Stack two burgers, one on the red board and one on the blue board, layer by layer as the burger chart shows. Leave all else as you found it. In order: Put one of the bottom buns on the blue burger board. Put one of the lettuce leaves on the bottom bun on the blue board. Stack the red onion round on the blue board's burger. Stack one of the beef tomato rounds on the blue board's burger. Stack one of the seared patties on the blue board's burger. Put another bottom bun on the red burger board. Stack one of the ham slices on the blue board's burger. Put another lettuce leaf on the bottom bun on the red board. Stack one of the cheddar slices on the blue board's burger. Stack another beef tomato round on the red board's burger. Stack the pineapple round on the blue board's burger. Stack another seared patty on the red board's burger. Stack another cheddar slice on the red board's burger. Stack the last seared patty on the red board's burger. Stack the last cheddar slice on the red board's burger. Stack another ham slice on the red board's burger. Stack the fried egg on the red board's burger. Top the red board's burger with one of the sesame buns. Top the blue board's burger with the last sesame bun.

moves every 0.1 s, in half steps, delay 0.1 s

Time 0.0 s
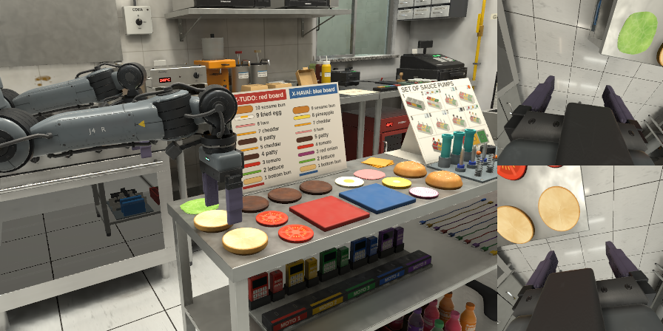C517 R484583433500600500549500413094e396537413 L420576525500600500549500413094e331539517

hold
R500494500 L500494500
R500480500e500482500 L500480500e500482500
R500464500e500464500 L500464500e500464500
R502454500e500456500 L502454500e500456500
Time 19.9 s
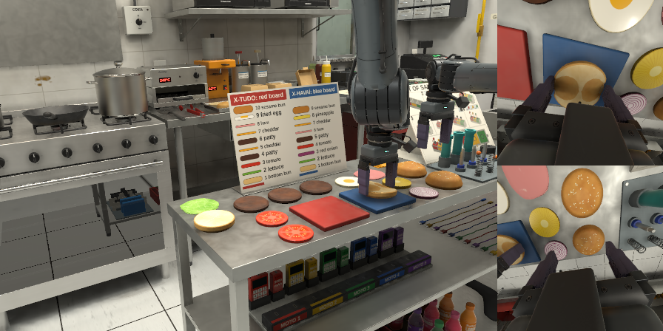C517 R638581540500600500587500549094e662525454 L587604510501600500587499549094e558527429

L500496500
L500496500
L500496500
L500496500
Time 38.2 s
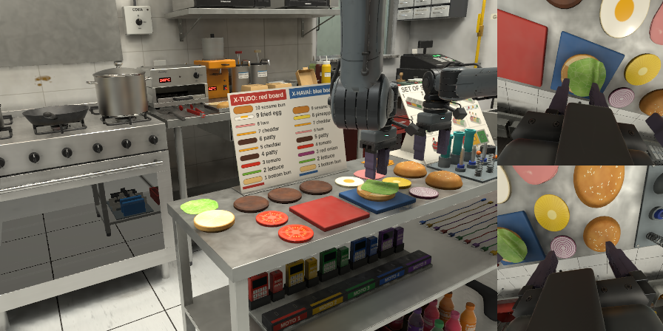C517 R630591526500600500587500549094e667521445 L581593505500600501581499559055e546529419

R470550449 L421504438500504500532
R482542473 L419504438499504502500
R490524489 L419506438499504502500
L419508438500504500500
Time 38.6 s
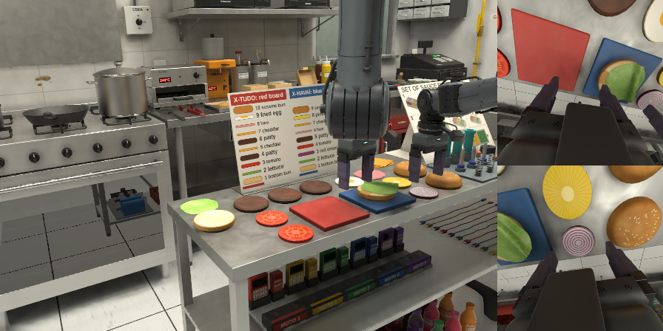C517 R624601517500600500587500549094e667520443 L562594491500600500583500556093e541527401

L421514436500506500500
L423516437
R500500500 L421516438499504502500
L421518438499504502500
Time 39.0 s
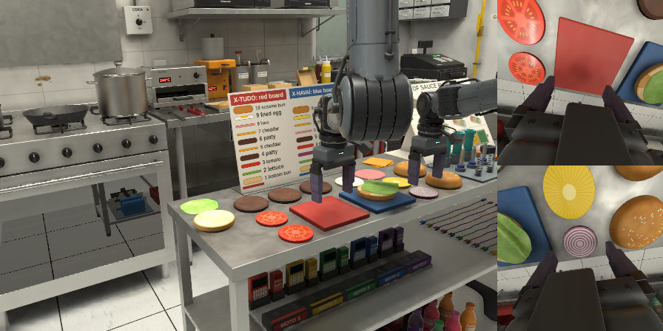C517 R623601517500600500587500549094e666520443 L545597477501600500585499553094e545523386

L422518441500504500500
L428516442500504500500e539488477
L442512454499504502500
L457508468
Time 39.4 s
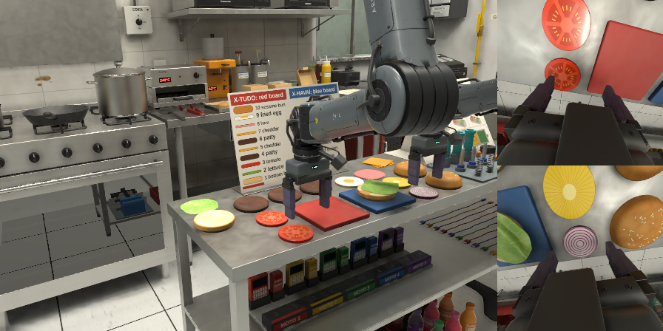C517 R624601517500600500587500549094e667520443 L528600464500600501587499550094e554520381

L478506482
L495502495500500500500
hold
hold
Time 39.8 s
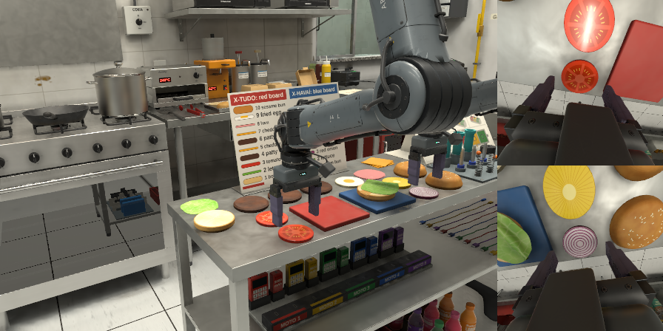C517 R624601517500600500587500549094e667520443 L524601461500600500587500549094e555520380

hold
hold
L499500502
L497500503
hold
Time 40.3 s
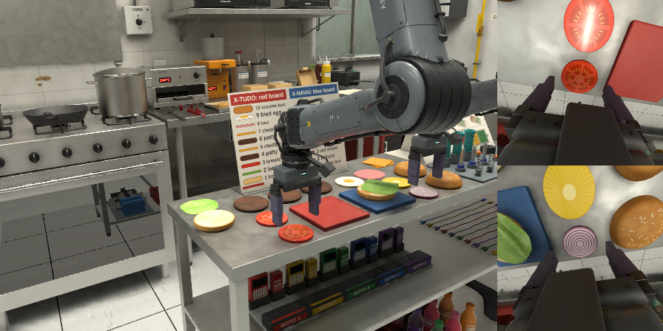C517 R623601517500600500587500549094e667520443 L524601461500600500587500549094e555520381

L500500500
hold
hold
R500514500
R500528500
